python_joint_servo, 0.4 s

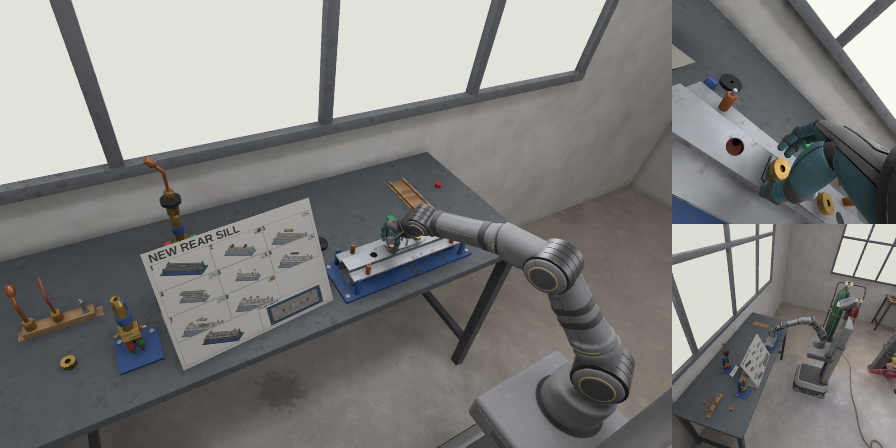R joints -26 36 -11 77 -19 35 41, 623 141 93, 1 0 -100, 98 -18 1, 45, tips 12 11 104, 19 68 105, 5 68 105. Torso joints 456. Base. Camera -41 746 960, 63 -39 -67, -48 -88 7
arm.servo_j([-0.445, 0.627, -0.193, 1.350, -0.324, 0.614, 0.715])
arm.gripper.move(0.045)
arm.move_thumb(0.012, 0.011, 0.104)
arm.move_index(0.019, 0.068, 0.105)
arm.move_middle(0.005, 0.068, 0.105)
torso.move(0.456)
base.move(0.000, 0.000, 0.000)

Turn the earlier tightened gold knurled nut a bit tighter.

arm.servo_j([-0.434, 0.575, -0.178, 1.315, -0.309, 0.695, 0.675])
arm.move_thumb(0.012, 0.010, 0.104)
